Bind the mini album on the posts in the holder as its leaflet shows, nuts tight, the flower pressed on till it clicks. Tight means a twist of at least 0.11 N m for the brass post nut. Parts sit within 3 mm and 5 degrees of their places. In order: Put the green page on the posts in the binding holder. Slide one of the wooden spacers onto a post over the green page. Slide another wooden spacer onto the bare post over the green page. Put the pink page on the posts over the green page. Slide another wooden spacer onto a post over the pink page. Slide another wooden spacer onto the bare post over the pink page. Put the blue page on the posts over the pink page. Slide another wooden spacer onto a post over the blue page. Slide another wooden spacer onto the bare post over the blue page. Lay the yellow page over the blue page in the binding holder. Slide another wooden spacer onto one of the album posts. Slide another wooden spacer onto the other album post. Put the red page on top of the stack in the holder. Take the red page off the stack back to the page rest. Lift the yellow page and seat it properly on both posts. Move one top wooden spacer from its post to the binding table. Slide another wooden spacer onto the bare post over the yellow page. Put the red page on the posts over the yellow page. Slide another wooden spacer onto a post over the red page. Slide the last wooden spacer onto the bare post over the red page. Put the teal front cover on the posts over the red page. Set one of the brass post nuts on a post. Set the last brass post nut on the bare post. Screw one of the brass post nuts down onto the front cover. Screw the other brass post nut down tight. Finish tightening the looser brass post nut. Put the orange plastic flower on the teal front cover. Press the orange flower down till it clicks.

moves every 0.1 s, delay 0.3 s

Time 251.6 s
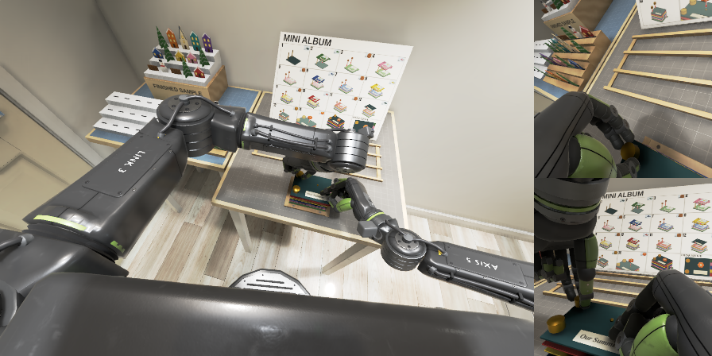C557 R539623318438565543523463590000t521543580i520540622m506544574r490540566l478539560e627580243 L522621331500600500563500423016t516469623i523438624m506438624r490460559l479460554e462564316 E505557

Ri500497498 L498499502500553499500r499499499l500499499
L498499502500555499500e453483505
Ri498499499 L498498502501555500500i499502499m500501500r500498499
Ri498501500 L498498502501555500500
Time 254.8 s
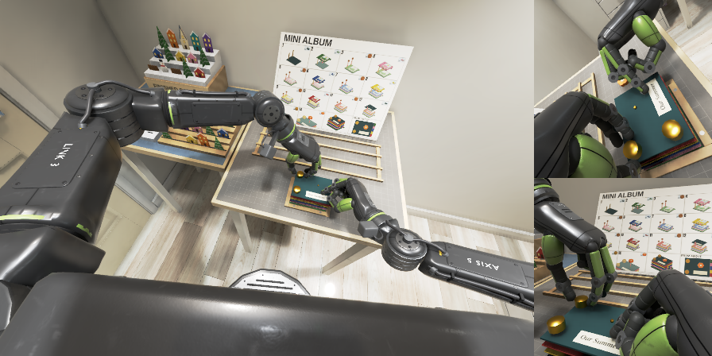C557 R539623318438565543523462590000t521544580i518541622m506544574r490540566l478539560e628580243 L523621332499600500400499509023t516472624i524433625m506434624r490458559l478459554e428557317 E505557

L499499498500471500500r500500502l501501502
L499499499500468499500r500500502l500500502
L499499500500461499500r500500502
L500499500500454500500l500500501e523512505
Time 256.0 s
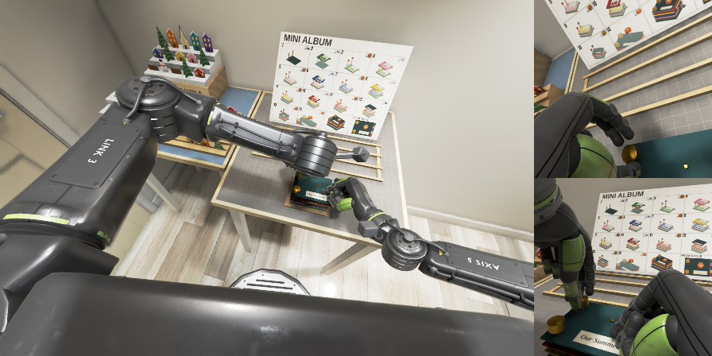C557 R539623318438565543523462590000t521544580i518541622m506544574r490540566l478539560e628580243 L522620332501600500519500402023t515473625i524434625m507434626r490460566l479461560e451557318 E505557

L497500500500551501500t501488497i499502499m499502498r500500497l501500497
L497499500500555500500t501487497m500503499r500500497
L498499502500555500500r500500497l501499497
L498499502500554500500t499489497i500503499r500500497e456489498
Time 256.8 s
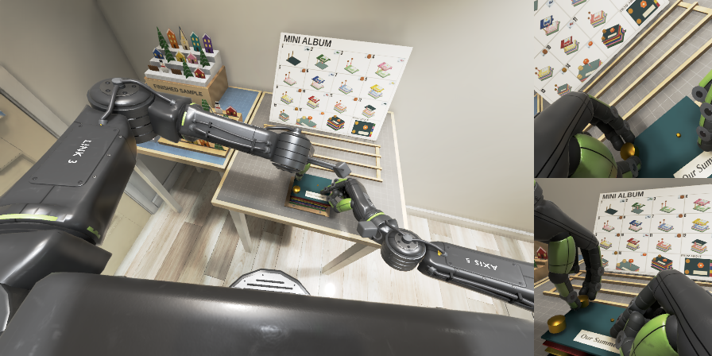C557 R539624318438565543523462590000t521544580i518543622m506544574r490540566l478539560e627580243 L522622331499600499454499411014t518468624i523439625m506439624r490460561l479460555e435558318 E505557

Ri498500499 L499499503500531499500l500499498
L499499503500530499500
Ri498502500 L500499503500529499500r499499499l500499499
Ri497504500 L500499503500529499500e502524500
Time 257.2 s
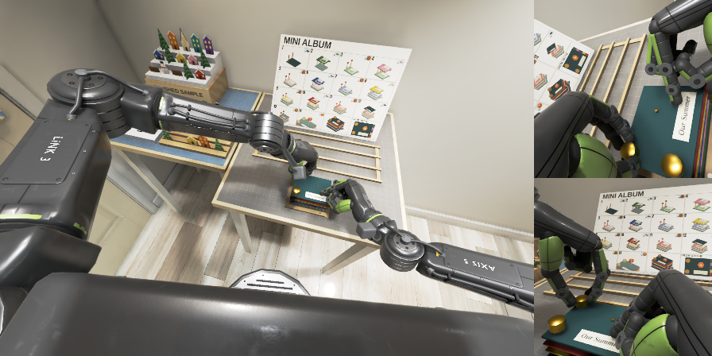C557 R539624318438565543523462590000t521544580i518543623m506544574r490540566l478539560e628581243 L522623331499600500410499457014t517467624i524438625m506439624r491459558l479460553e427553317 E505557

Ri497505501 L500499502500530499500e504537499
L500499502500534499500r500498499e512543498
Ri496505501 L500500502500542500500
L500500501499549500500
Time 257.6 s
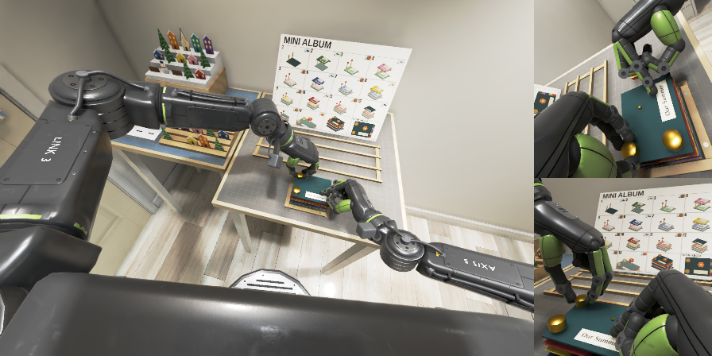C557 R539624318438565543523463590000t521543580i518543623m506544574r490540566l478539560e628581243 L522622331499600500400499495014t517467624i524438625m507439624r490458556l478459551e427556317 E505557

Ri496505501 L500500500499553500500
Ri497503500 L500500500500554500500t499495499i499504499m500503499
Ri497503500 L500500499500555500500t500499500i500501500m500501500
Ri497504501 L500499499499549500500t501502500i500498500m500499500
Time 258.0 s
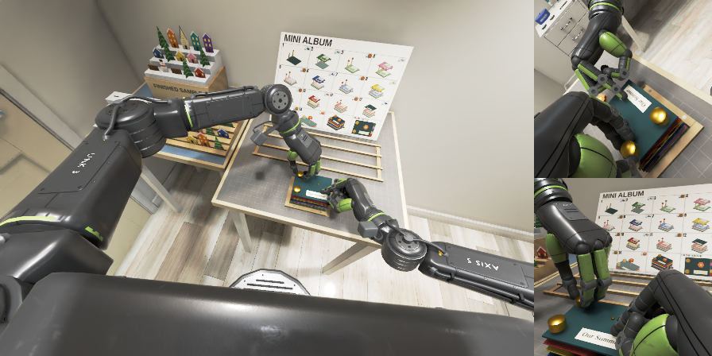C557 R539623318438565543523462590000t521544580i518545623m506544574r490540566l478539560e628580243 L522621331499600500419499559013t517466624i524437625m507438624r490457556l478458551e438568317 E505557

L500499499499528500500t500503500i500496500m500497500
Li500497500
Ri496505501 L498499499i500499500
Lt499502500m500499500r500502504l500501503
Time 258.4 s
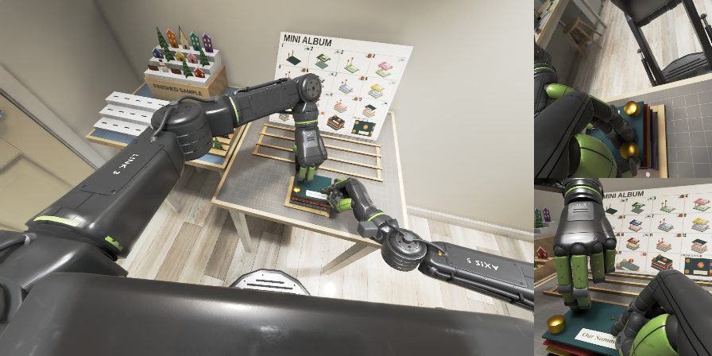C557 R539623318438565543523462590000t521544580i518545624m506544574r490540566l478539560e627580243 L522621331500600500485500599016t517467624i524436625m506438625r490457556l478458551e461567315 E505557

Lt499503500m500499500r500501503
Ri496505501 L500499499500495500500r500502507l501502506
Ri496506501 L499499500500475500500t499502500m500499500r500501504e474501506
L498499500500455500500m500499501r500500504l500500503
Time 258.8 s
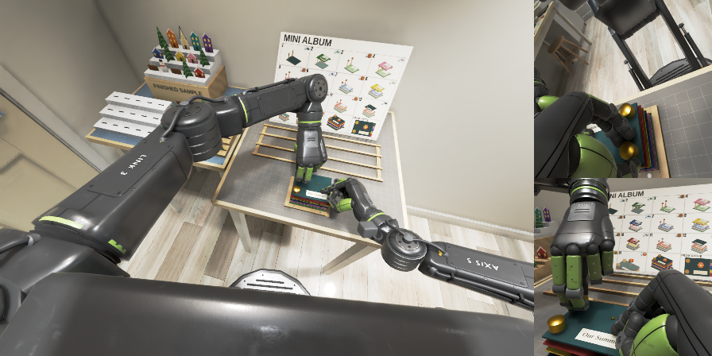C557 R539623318438565543523462590000t521544580i517546624m506544574r490540566l478539560e628580243 L522621331500600500492500600020t516470624i524434625m507435625r490457557l478459552e464566315 E505557

Ri496506501 L498498500500446499500r500500502l500500502
Ri496507502 L498498500500445499500r500500502e442504501
L499498500500446499500
Ri495507502 L500498500500449499500r500501501l500500501e458486498
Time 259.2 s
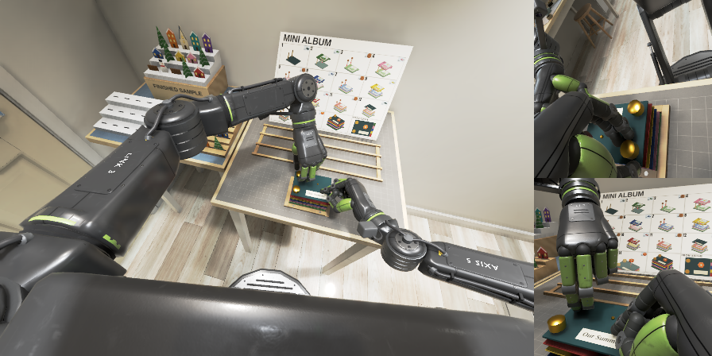C557 R538623318438565543523462590000t521544580i517546624m506544574r490540566l478539560e627580243 L522621332499600500467499594024t515472624i524434625m507434625r490459563l479461557e452567317 E505557

L499498500500456499500r500501501
L499498499500463499500
Ri496503500 L499499499500466499500r500500501e488477500
L499498499500467499500
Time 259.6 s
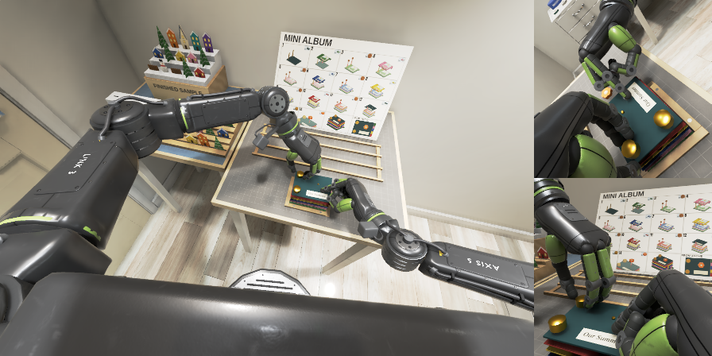C557 R539623318438565543523462590000t521544580i517549625m506544574r490540566l478539560e628580243 L522621332499600500405499532024t515473624i524434625m507433625r490459565l478461559e431566316 E505557

L499498498500468499500
L499499498500468499500
L499499499500465500500
L500499499500459500500e515508503
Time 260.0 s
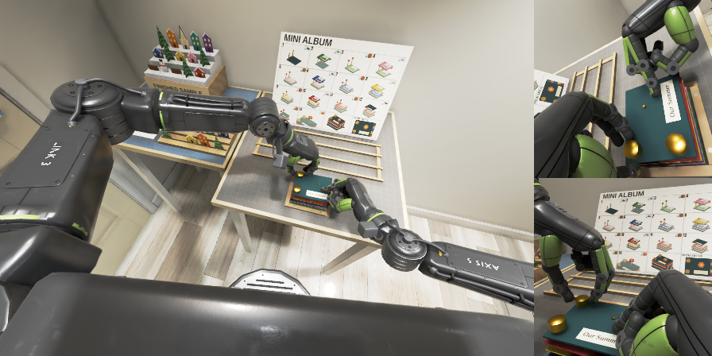C557 R539623318438565543523462590000t521544580i517550625m506544574r490540566l478539560e628580243 L522621332499600500401499485024t515473624i524434625m507433625r490460566l478461559e425557316 E505557

Ri496504501 L500499499500454499500
L500499499500449500500
Ri497503500 L500499500500446500500e546512502
Ri497501500 L499500499500445501500
